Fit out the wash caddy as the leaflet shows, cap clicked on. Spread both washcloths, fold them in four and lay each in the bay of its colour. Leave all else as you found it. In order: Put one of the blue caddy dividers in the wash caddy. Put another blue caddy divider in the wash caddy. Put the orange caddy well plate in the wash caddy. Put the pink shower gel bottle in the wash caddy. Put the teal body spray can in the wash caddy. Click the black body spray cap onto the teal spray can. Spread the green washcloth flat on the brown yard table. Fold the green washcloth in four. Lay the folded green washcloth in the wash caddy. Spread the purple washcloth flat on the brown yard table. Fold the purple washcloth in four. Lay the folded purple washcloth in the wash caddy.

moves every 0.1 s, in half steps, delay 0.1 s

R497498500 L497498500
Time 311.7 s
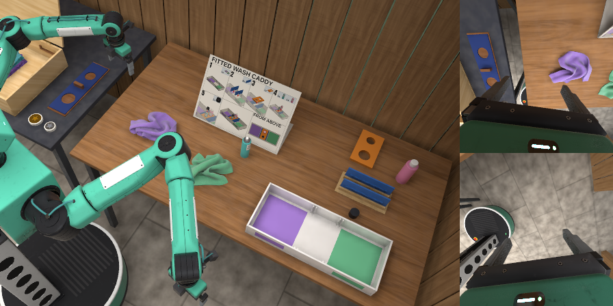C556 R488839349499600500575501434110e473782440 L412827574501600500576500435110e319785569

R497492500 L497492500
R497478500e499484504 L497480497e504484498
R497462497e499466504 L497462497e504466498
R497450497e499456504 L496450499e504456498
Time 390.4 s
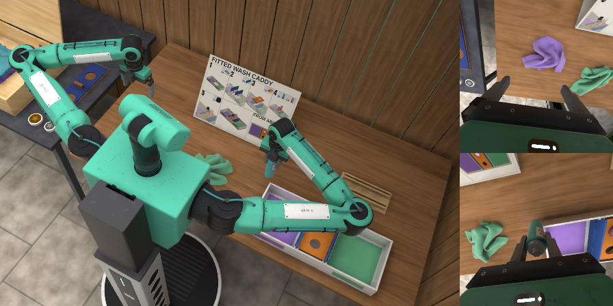C556 R566848470500600500588500452037e615801392 L433825541500600500588500453110e342784531

R548486413500500500500
R546488415
R547492418
R547494418
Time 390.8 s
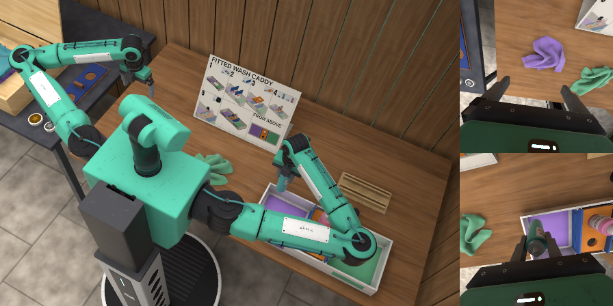C556 R576846452500600500588500452037e611798367 L434825541500600500588500453110e342784531

R544494421
R544494421
R544494418
R549494409e433492399
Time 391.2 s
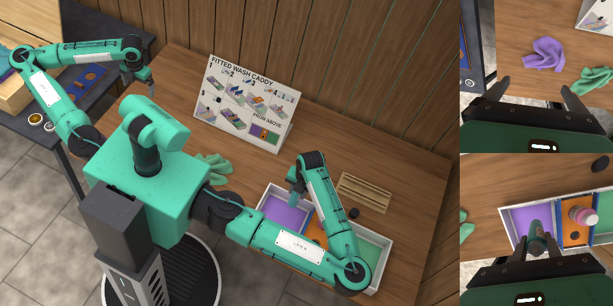C556 R585845436500600500588500452037e601795345 L434825541500600500588500453110e342784531

R555498403e424498399
R550506408
R544514421500500500500
R539526432
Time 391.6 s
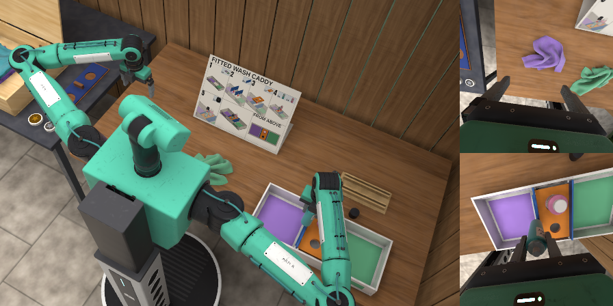C556 R596845417500600500588500452037e586794325 L434824541500600500588500453110e342784531

R531534444
R522530455
R514522470
R507510484e491506492
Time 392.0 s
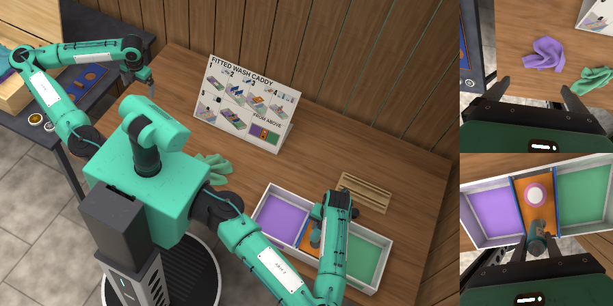C556 R603851404499600500588501452037e576792316 L434825541500600500588500453110e342784531

Re499506499
R499498499
hold
hold
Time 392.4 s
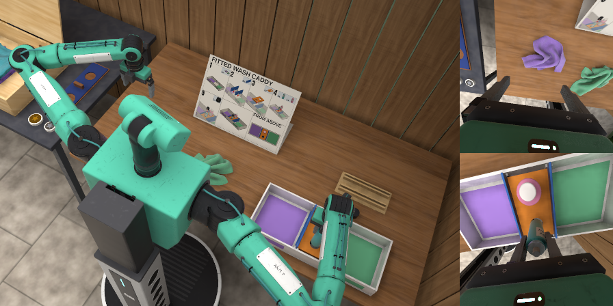C556 R604853402500600500588500452037e575792315 L434825541500600500588500453110e342784531

hold
hold
R496498499
hold
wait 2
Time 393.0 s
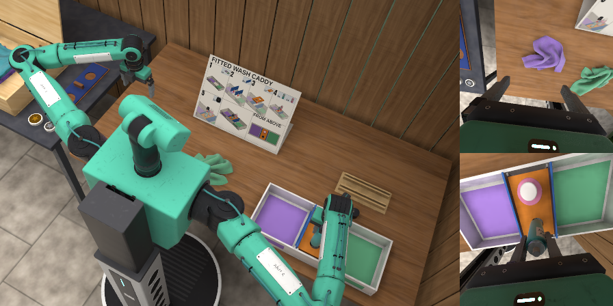C556 R604853403500600500588500452037e575792315 L434825541500600500588500453110e342784531

R499500499
R499502499
R500506497
R500508497
R500508497
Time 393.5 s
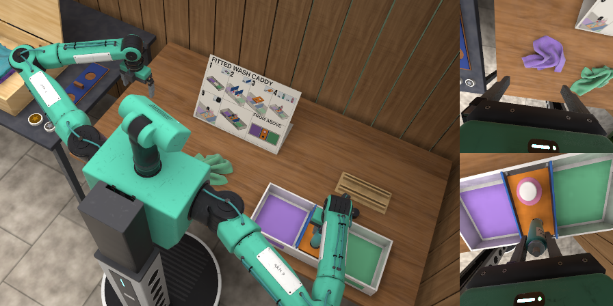C556 R604854402500600500588500452037e575792315 L434825541500600500588500453110e342784531

R499506499
R499508499
R499508499
R499508499
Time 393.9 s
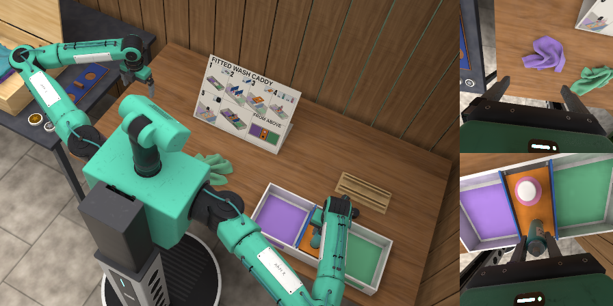C556 R604857402500600500588500452037e575791315 L434825541500600500588500453110e342784531

R499506499
R499504499
hold
hold
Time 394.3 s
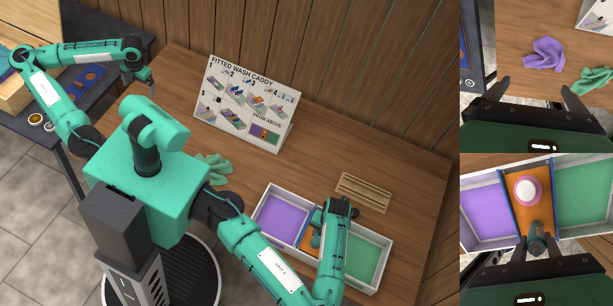C556 R604858402500600500588500453037e575791315 L434825541500600500588500453110e342784531

hold
R499506499
R499516499
R497530497
R496542499e507502504
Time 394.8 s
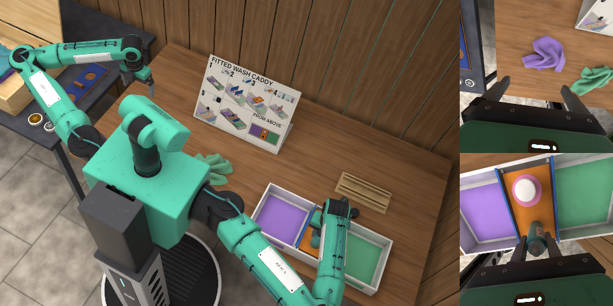C556 R604861402500600500588500453037e575791316 L434825541500600500588500453110e342784531

R499544499e509508505
R499536499
R499524499
R497512500501500499517
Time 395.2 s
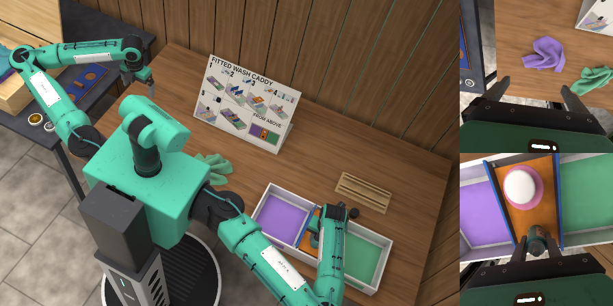C556 R604870402499600500588500452037e577792317 L434825541500600500588500453110e342784531

hold
R499502499500500500500
hold
hold
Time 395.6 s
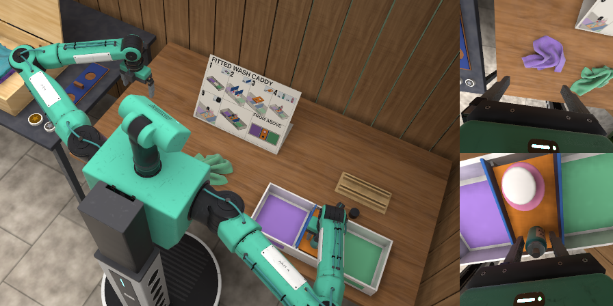C556 R604871402500600500588500452054e577792317 L434825541500600500588500453110e342784531

hold
R497482497
R499462499
R503436503
R509420508500500500504
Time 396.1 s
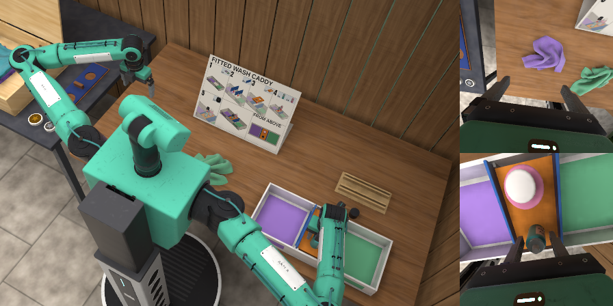C556 R604867402500600500588500452054e576791316 L434825541500600500588500453110e342784531

R526426522e522514518
R547442538500500500504
R566460553
R576474560500500500503
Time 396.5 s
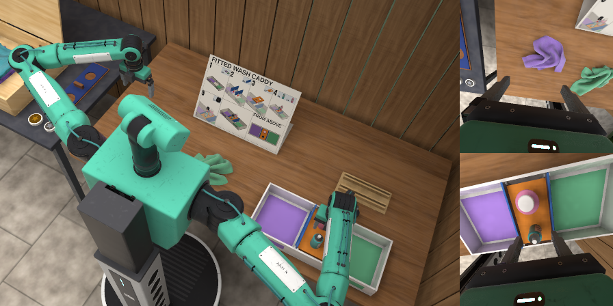C556 R609853407500600500588500452062e580793319 L433824541500600500588500453110e342784531

R577488561
R576502560500500497503
R571518555500500497500
R567534554
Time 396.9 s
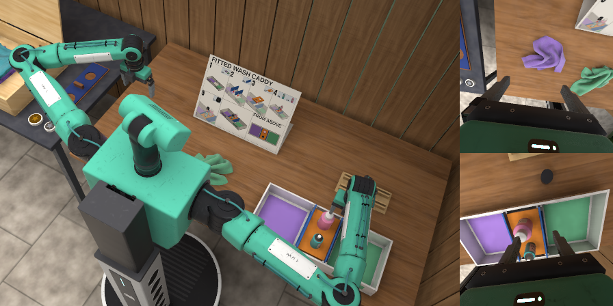C556 R626850419500600500588500452068e593794333 L434825541500600500588500453110e342784531

R564552551
R560564547500500497503
R558576546
R557580545
